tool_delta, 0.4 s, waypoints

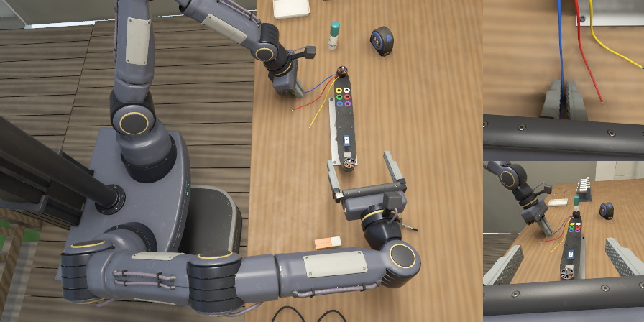R 155 731 289, -12 23 97, 99 0 12, 110. L 49 898 586, 38 92 -5, -15 0 -99, 8. Camera 913, -12 92 38, 99 13 0

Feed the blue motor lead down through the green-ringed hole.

R500500500 L502500503500485500492
